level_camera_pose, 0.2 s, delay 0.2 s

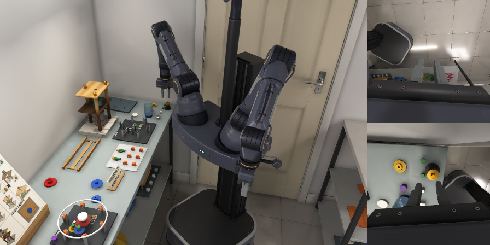R -101 1065 1896, 0 100 -1, 100 0 -8, 30. L 230 839 829, 1 100 0, -35 0 -94, 22. Base. Camera 1165, 1 56 83, 100 -2 0
R475766724500600499600500492030 L557710457501600500465500406022 B500500500

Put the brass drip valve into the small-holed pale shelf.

R478768725500600500599500486030 L558710457
